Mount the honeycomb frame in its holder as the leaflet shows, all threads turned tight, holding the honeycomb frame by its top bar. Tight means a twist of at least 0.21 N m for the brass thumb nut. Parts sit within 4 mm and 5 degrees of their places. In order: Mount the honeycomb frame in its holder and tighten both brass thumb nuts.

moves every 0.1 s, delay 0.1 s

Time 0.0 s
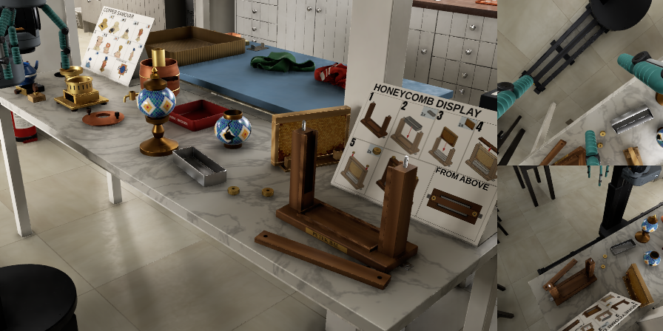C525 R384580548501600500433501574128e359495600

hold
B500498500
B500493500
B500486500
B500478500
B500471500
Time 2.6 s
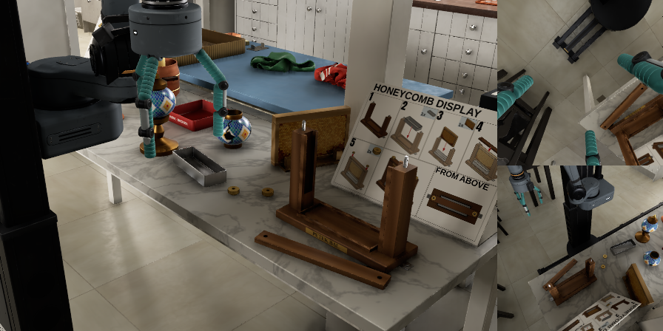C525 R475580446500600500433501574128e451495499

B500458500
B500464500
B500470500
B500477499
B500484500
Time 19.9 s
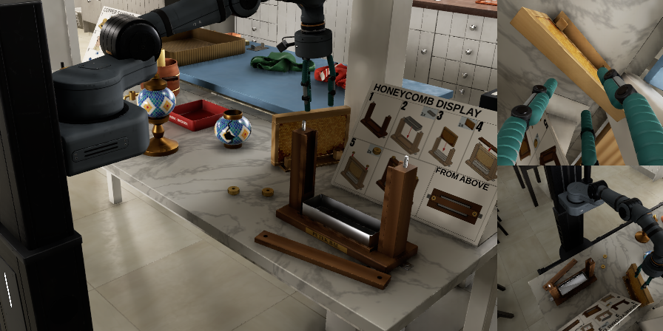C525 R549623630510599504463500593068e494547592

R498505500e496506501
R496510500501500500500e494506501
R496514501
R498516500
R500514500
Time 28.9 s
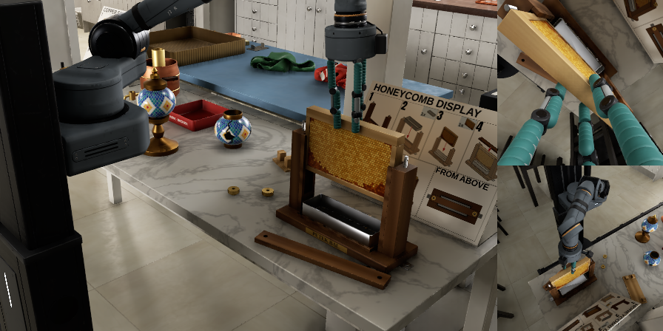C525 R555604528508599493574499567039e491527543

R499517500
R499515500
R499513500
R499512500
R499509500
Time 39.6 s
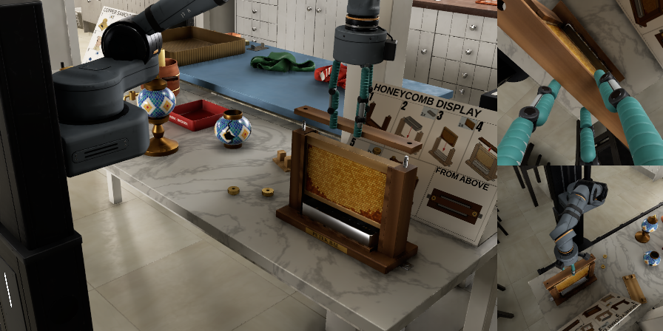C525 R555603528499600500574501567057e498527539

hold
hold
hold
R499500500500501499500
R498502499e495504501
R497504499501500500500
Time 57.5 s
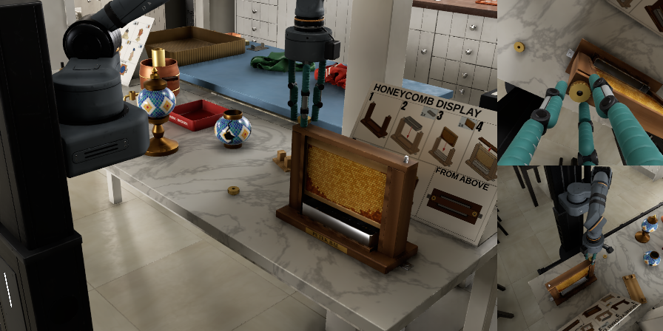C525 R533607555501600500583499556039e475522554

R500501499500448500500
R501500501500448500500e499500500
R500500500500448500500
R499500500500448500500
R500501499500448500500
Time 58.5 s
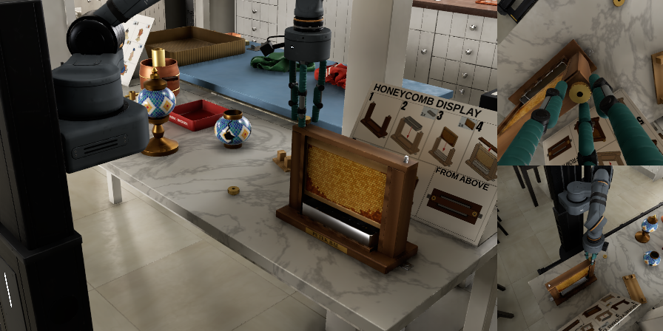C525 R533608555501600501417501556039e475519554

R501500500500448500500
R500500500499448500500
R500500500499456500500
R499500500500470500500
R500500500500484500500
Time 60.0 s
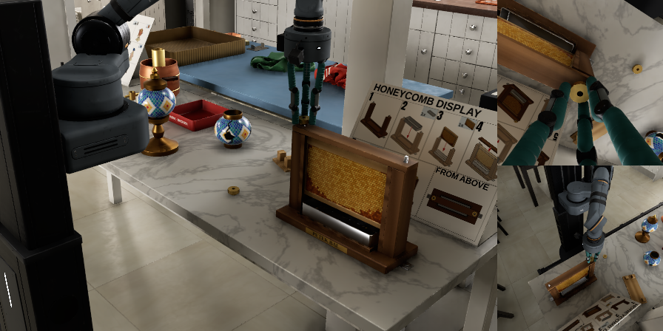C525 R533608555502600500407502463028e476516554

R500500500500523500500
R500500500500537500500
R500500500501546500500
R500500500501550500500
R500500500501552500500
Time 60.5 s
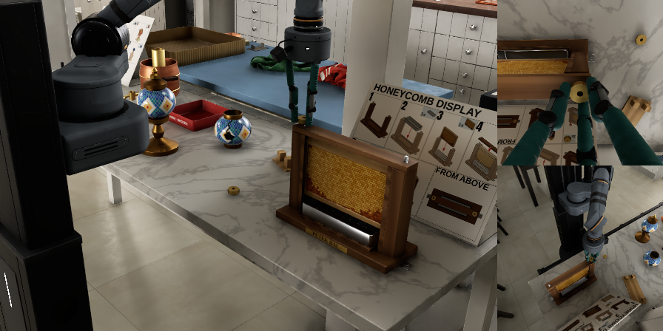C525 R533608555501600500404501529028e476518554

R500500500501552500500
R500500500501552500500
R500500500501552500500e497510498
R500500500501552500500
R500500500501552500500
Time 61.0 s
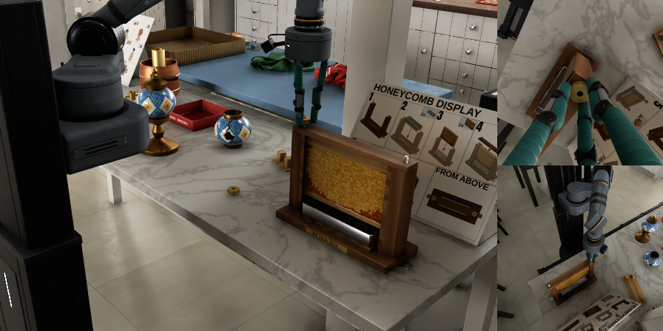C525 R533608555501600500470500595028e475521554

R500500500501552500500
R500500500501552499500
R500500500501552499500
R500500500500552500500e498505500
R500500500500552500500
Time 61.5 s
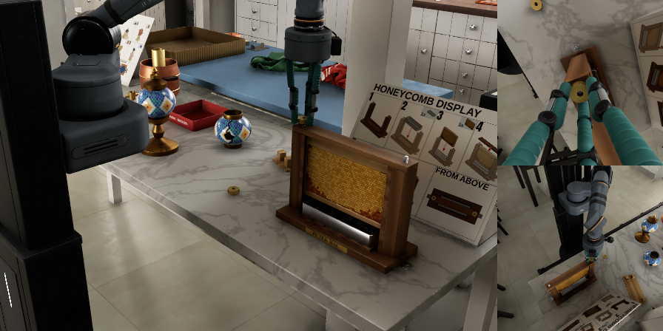C525 R533608555501600500561499579028e475522554

R500500500500552500500
R500500500500552500500
R500500500500552499500e497505500
R500500500500552499500
R500500500501552500500
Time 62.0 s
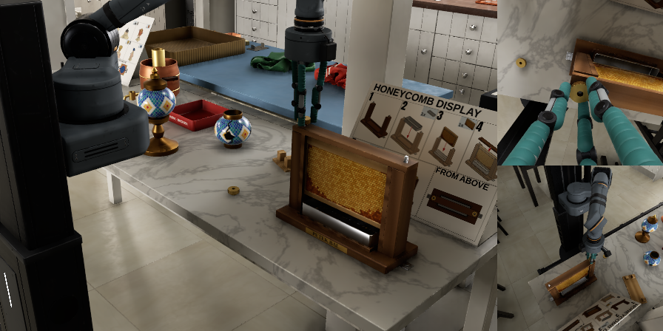C525 R533608555501600500600499494028e475524554

R500500500501552500500
R500500500500552500500e497508499
R500500500500552500500
R500500500500552499500
R500500500500552500500
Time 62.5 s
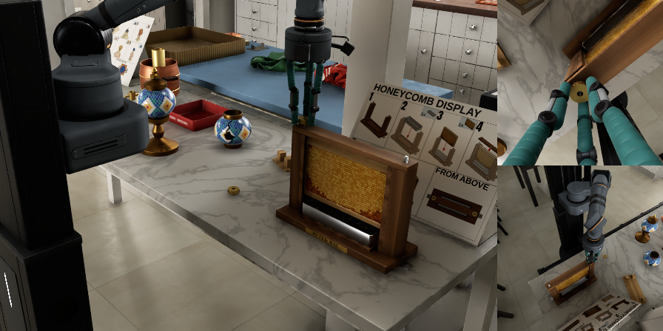C525 R533608555501600500552500415028e474527554

R500500500500547500500
R500500500500539500500
R500500500500526500500
R500500500500512500500
hold
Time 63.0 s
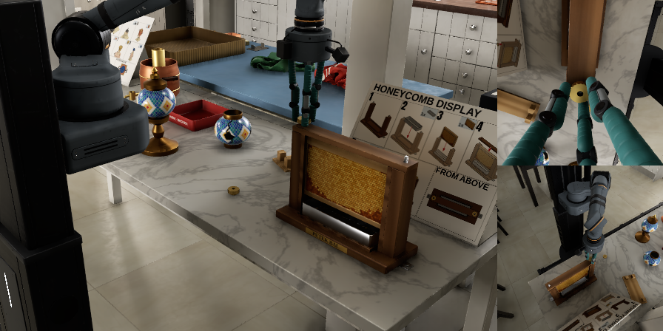C525 R533608555501600500495500400028e474528554

hold
R500500500500500500511
hold
hold
hold
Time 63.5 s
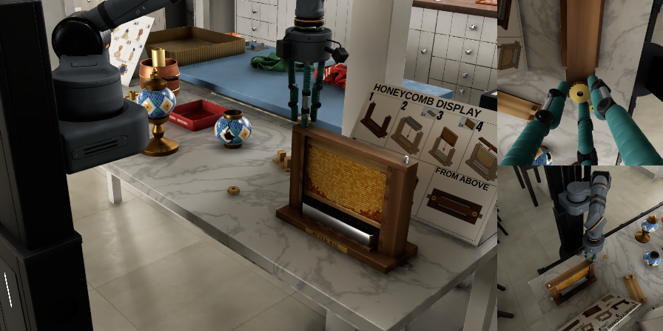C525 R533608555501600500495500400039e474528554

R500500500500497500500
R500500500500484500500
R500500500500470500500
R500500500500458500500e499499500
R500500500500451499500
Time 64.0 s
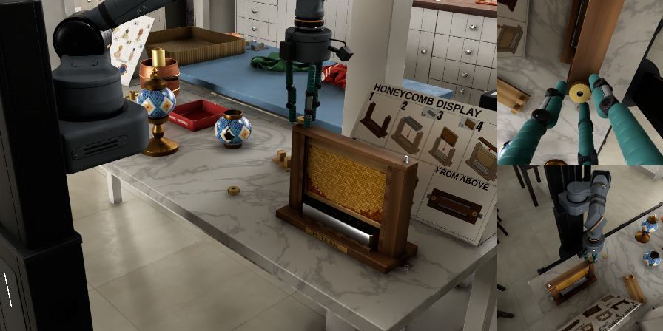C525 R533608555501600500534500406039e474528554

R500500500500447500500
R500499500500447500500
R501500500500447500500
R500500500500447500500
R499500500500447500500e500497500
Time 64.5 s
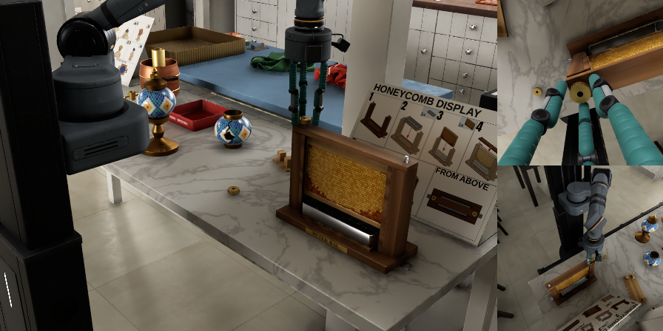C525 R533608555501600500597499476039e475524554

R500500500500447500500
R500500500500447500500
R500500500500447500500
R500500500500447500500e500497500
R500500500500447500500
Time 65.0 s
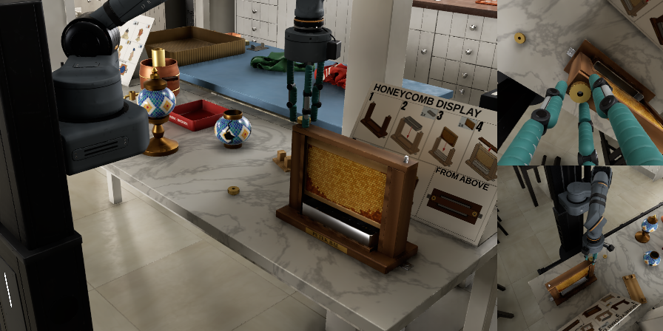C525 R533608555501600501574499568039e475522554

R500500500500447500500
R500500500500447500500
R500500500500447500500e501498500
R500500499499447500500
R500500500499447500500
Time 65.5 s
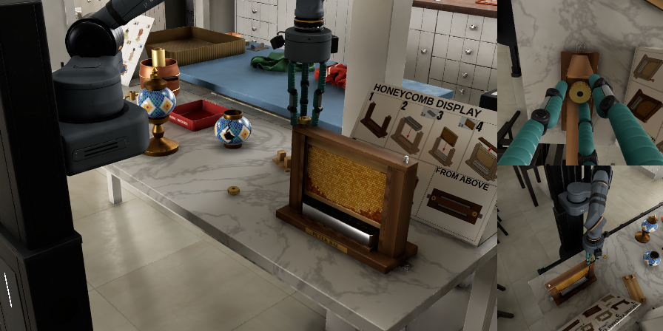C525 R533608555501600500484500599039e475521554

R500499500500447500500
R500500500500447500500e500499499
R500500500500447500500
R499500500500447500500
R500501500499447500500
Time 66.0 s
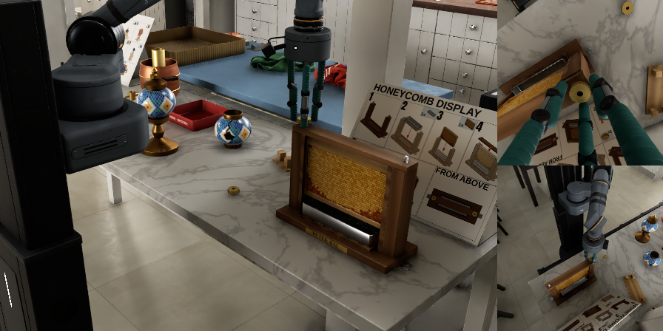C525 R533608555501600501409501541039e476519554

R501500500499448500500
R500500500500450500500
R500500500500462500500e502499500
R500500500500477500500
R500500500500490500500
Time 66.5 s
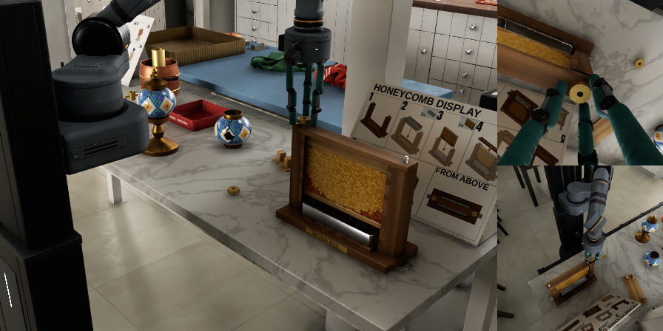C525 R533608555501600501406501467039e476517554

R500500500500497500500
R500500500
R500500500500500500479
hold
hold
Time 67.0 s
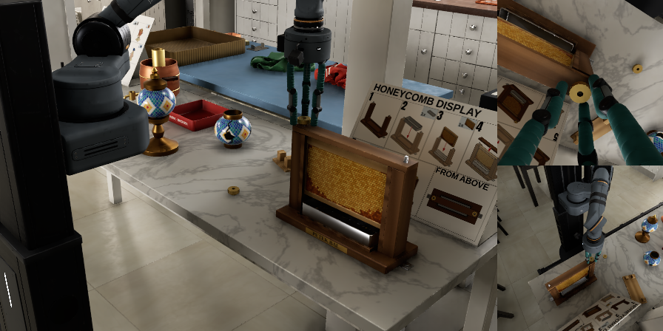C525 R533608555501600501407501464031e476517554

hold
hold
hold
R500499500500503500500
R500500500500515500500
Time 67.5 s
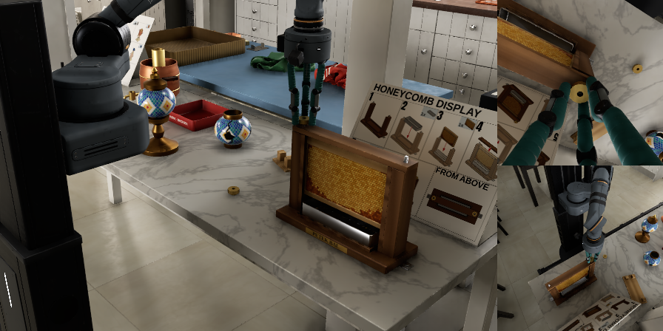C525 R533608555501600501406501465028e476517554

R500500500500530500500
R500500500500542500500
R500500500500548500500e498506499
R500500500500551500500
R500500500500552500500
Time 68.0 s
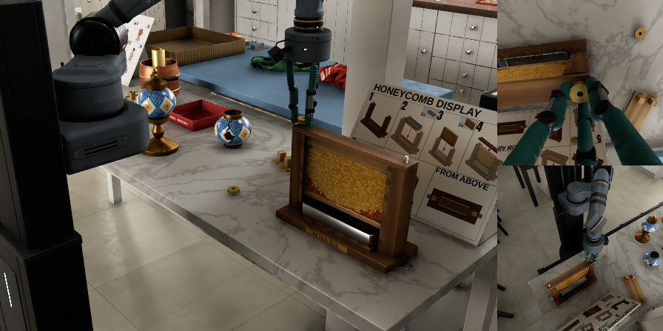C525 R533608555501600500408501539028e476519554

R500500500501552500500
R500500500501552500500
R500500500501552500500e500505499
R500500500501552500500
R500500500501552500500
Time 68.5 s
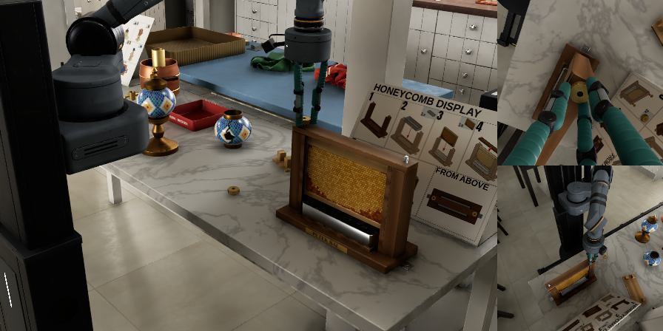C525 R533608555501600500480500598028e475521554

R500500500501552500500
R500500500501552500500e499505499
R500500500500552500500
R500500500500552500500
R500500500501552499500
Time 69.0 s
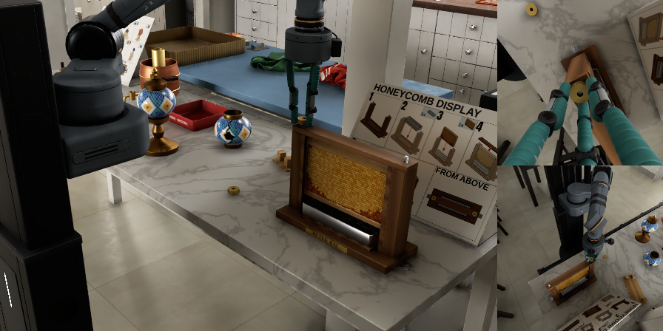C525 R533608555501600500569499572028e475522554

R500500500500552499500e497506499
R500500500500552500500
R500500500500552500500
R500500500500552500500
R500500500500552500500
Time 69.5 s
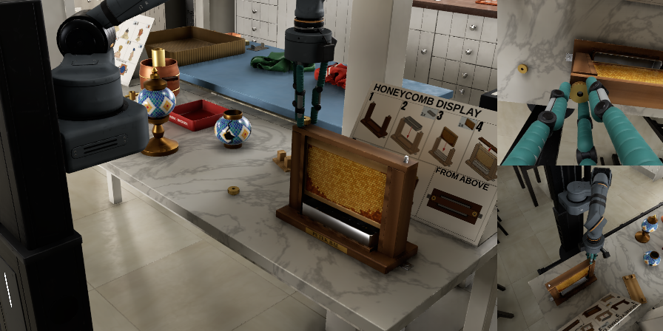C525 R533608555501600500599499484028e475525554

R500500500501552500500e500505499
R500500500501552500500
R500500500500552500500
R500500500500552500500e497507499
R500500500500550500500
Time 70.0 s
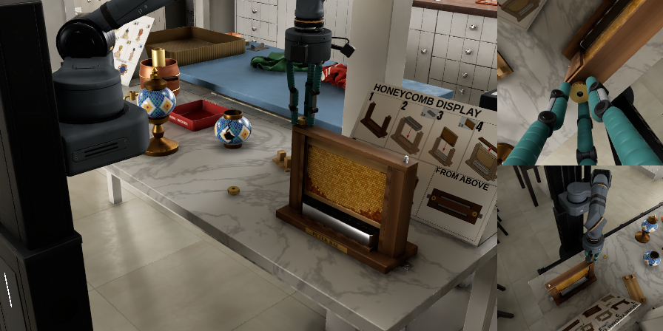C525 R533608555501600500544500410028e474527554

R500500500500544500500
R500500500500534500500
R500500500500519500500
hold
R500500500500501500500
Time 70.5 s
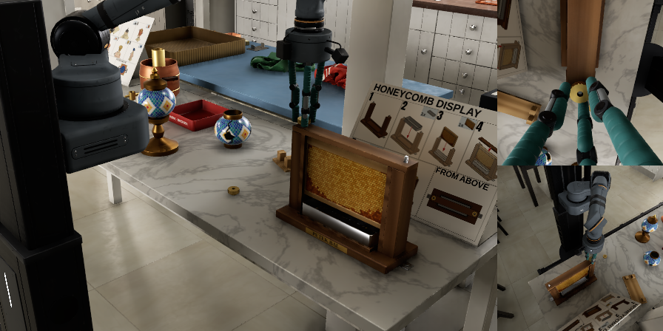C525 R533608555501600500494500400028e474529554

hold
hold
R500500500500500500511
hold
hold
hold
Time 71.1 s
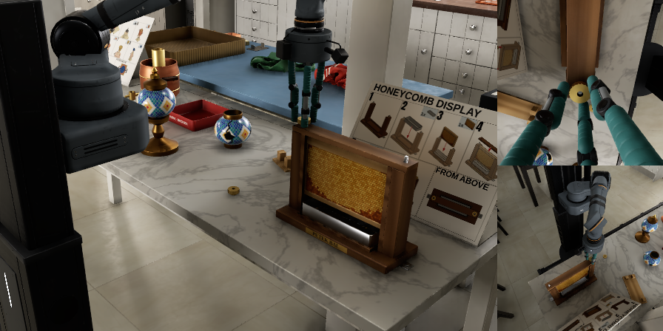C525 R533608555501600500494500400039e474529554

R500500500500497500500
R500500500500484500500
R500500500500470500500
R500500500500458500500
R500500500500451500500e498498500
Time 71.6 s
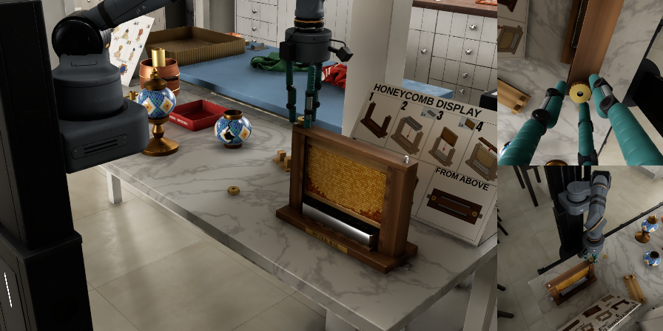C525 R533608555501600500533500406039e474527554

R500500500500447500500
R500499500500447500500
R500499500500447500500
R500500500500447500500
R500500500500446500500
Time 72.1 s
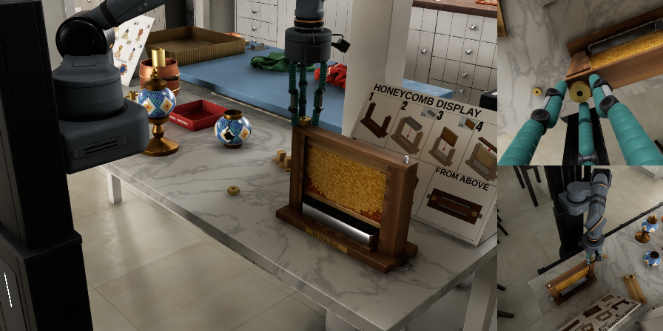C525 R533608555501600500597499475039e475525554

R500500500500447500500e500499500
R500500500500448500500
R500500500500447500500
R500500500500447500500
R500500500500447500500
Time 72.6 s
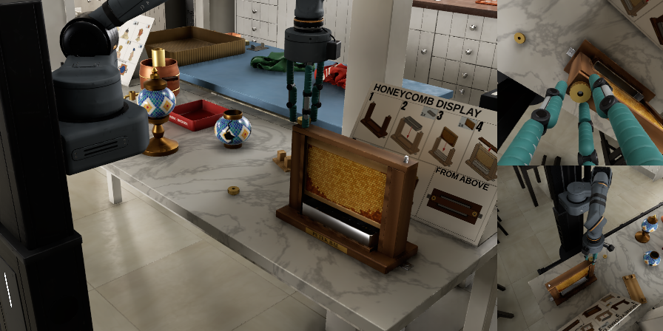C525 R533608555501600500574499567039e475523554

R500500500500446500500
R500500500500447500500e501498500
R500500500500447500500
R500500500500447500500
R500500500499447500500
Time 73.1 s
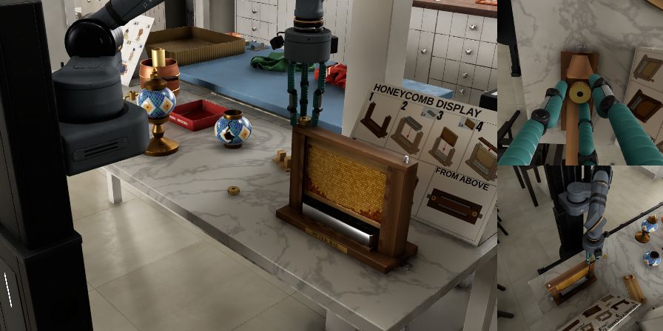C525 R533608555501600501484500599039e475520554

R500500500499447500500e501498501
R500500500500447500500
R500500500500447500500
R500500500500447500500
R500500500500447500500e501499499
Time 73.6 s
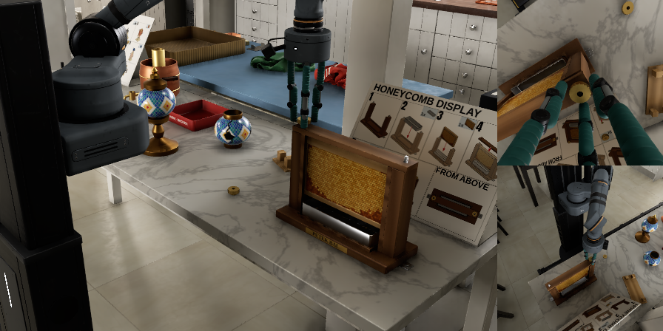C525 R533608555501600501409501541039e476518554

R500500500499447500500
R500500500499450500500
R500500500500462500500
R500500500500477500500
R500500499500490500500
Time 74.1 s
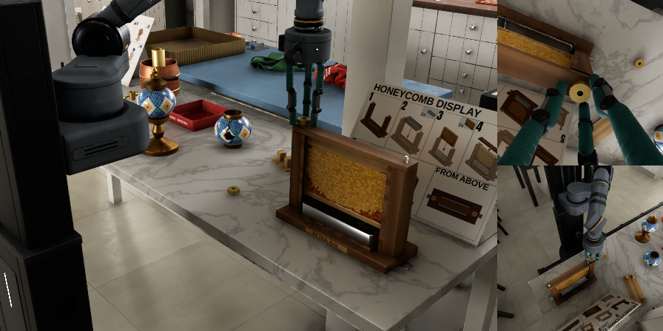C525 R533608555501600501406501467039e476517554

R500500500500497500500
R500500500
R500500500500500500479
hold
hold
hold
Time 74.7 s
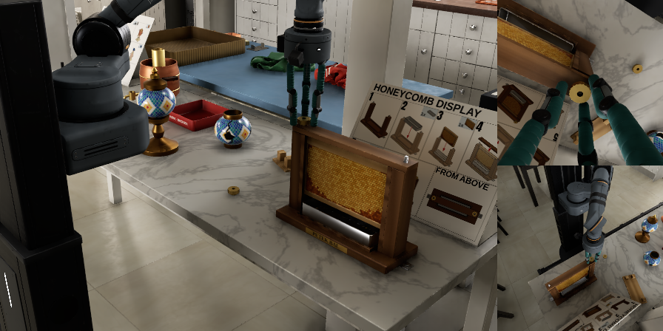C525 R533608555501600501407502464032e476517554

hold
hold
R500500500500503500500
R500500500500515500500
R500500500500530500500
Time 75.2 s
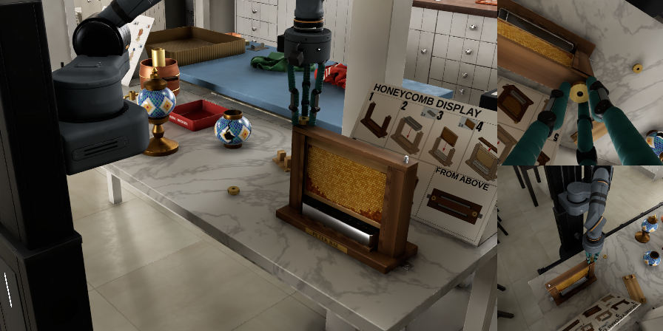C525 R533608555501600501405501468028e476517554

R500500500500542500500
R500500500500548500500
R500500500500551500500
R500500500500552500500
R500500500501552500500
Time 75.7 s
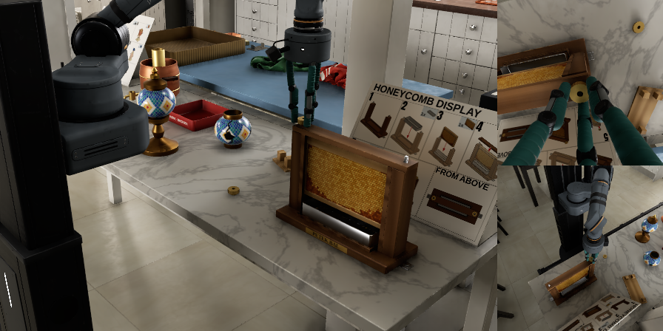C525 R533608555501600500412501548028e476518554

R500500500501552500500
R500500500501552500500
R500500500501552500500e497512498
R500500500501551500500
R500500500500552500500
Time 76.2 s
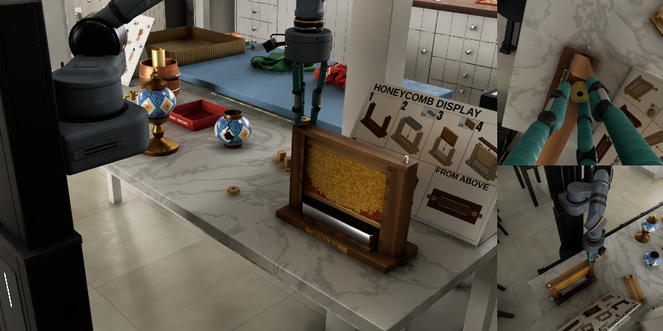C525 R533608555501600500489500599028e475522554

R500500500500553500500
R500500500500552499500
R500500500500551499500
R500500500500552500500e498505500
R500500500500552500500
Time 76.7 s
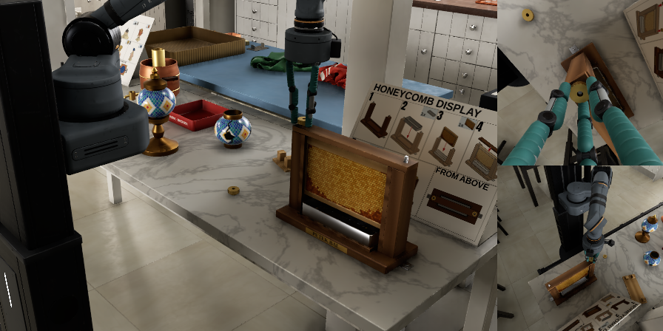C525 R533608555501600500576499566028e475523554

R500500500500552500500
R500500500500552499500
R500500500500552499500e496507499
R500500500501552500500
R500500500501552500500
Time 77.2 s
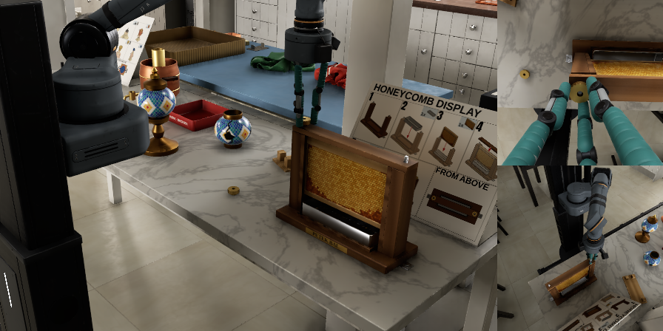C525 R533608555501600500597499475028e475526554

R500500500500552500500
R500500500500552500500
R500500500500552500500
R500500500500551500500e498506500
R500500500500543500500
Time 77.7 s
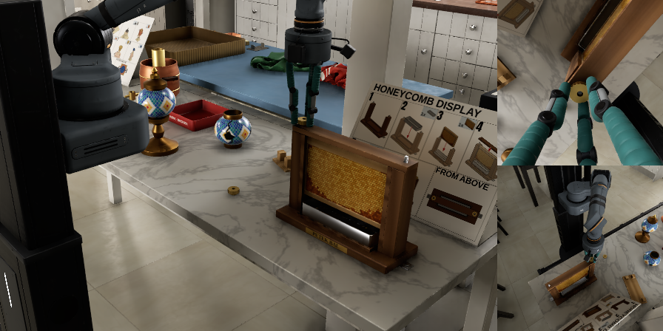C525 R533608555501600500534500406028e474528554

R500500500500533500500
R500500500500519500500
hold
hold
R500500500500500500511
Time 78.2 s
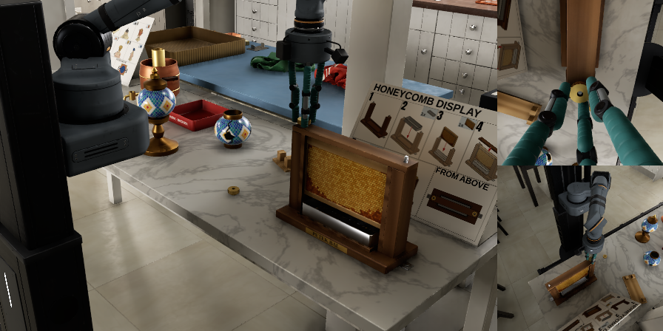C525 R533608555501600500494500400028e474529554

hold
hold
hold
R500500500500497500500
R500500500500485500500
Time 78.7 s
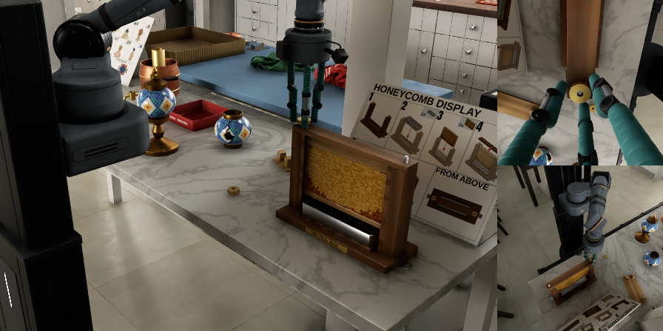C525 R533608555501600500495500400039e474529554

R500500500500470500500
R500500500500458500500
R500500500500450500500e499497500
R500500500500448500500
R500500500500447500500
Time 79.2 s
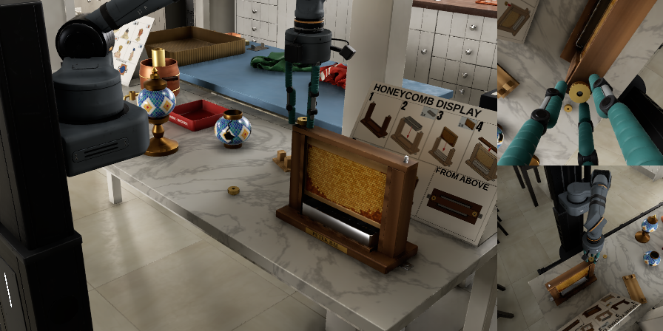C525 R533608555501600500559500419039e474527554

R500500500500446500500
R500500500500447500500
R500500500500447500500e501497500
R500500500500448500500
R500500500500447500500
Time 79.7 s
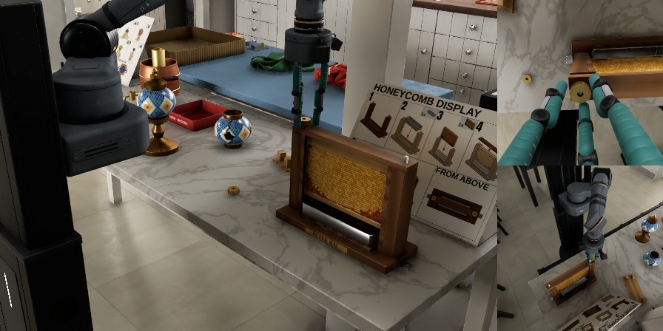C525 R533608555501600500600499505039e475524554

R500500500500447500500e501497500
R500500500500447500500
R500500500500447500500
R500500500500447500500
R500500500500447500500e501497500
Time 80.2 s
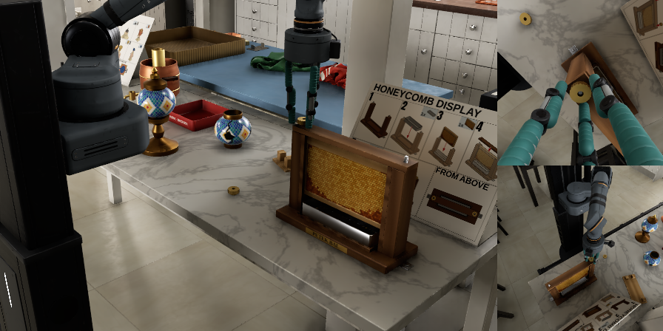C525 R533608555501600500551499586039e475522554

R500500500500446500500
R500500500500447500500
R500499500500447500500e501497500
R500500500499447500500
R500500500499447500500
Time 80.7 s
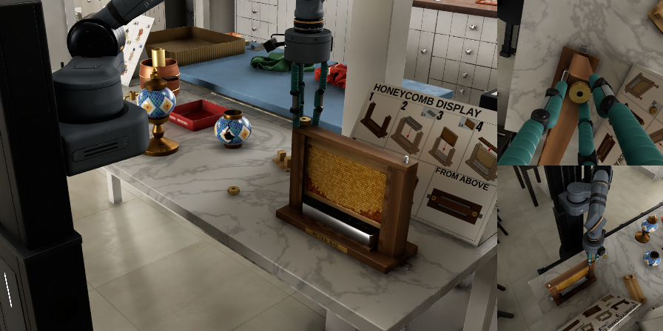C525 R533608555501600501456500590039e475520554

R500500500500447500500
R500500499500447500500
R500500500500447500500
R500500500499447500500
R500500500499450500500
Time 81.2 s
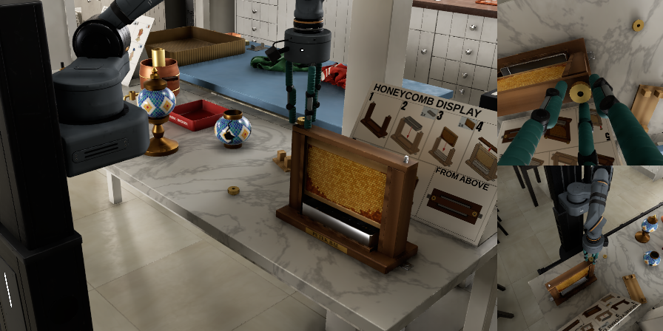C525 R533608555501600501401501513039e476517554

R500500500500462500500
R500500500500477500500
R500500500500490500500
R500499500500497500500
hold
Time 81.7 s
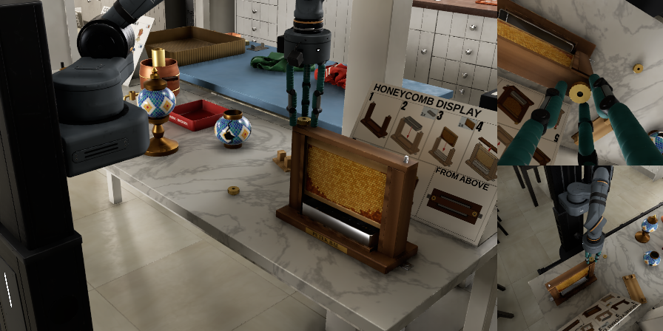C525 R533608555501600501407502464039e477516554

R500500500500500500478
hold
hold
hold
hold
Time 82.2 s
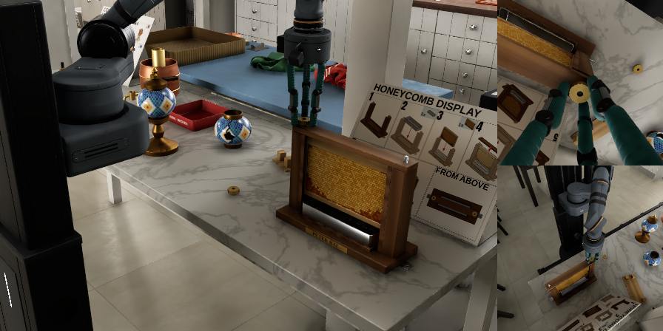C525 R533608555501600501407502464030e477516554

hold
R500500500500503500500
R500500500500516500500
R500500500500531500500
R500500500500543500500
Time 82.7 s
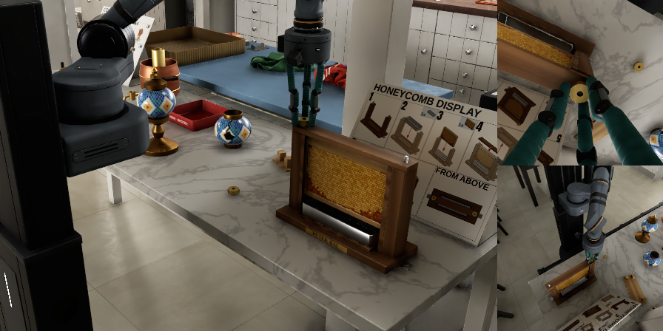C525 R533608555501600500402501479029e476516554

R500500500500550500500
R500500500501553500500
R500500500501553500500
R500500500501553500500
R500500500501553500500
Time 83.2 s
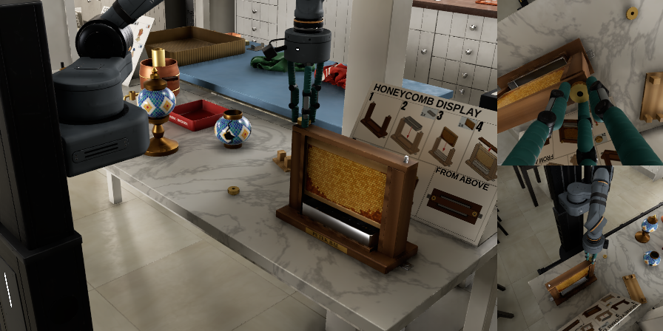C525 R533608555501600500425501566029e476517554

R500500500501553500500
R500500500501554500500
R500500500501554500500
R500500500500553500500
R500500500500554500500
